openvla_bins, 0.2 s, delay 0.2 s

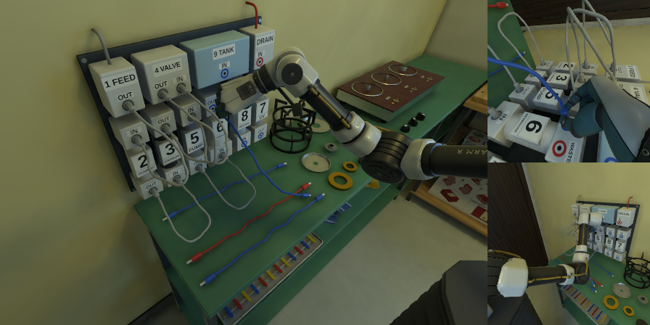R -58 -133 734, -51 17 84, -72 46 -52, 3, tips 15 34 124, 16 59 125, 6 45 63, -10 42 56, -22 41 51. Base. Camera 1481, 1 -74 -67

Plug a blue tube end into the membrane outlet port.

125 125 131 128 128 128 1 128 128 128 128 128 128 128 128 128 128 128 128 128 128 128 128 128 128
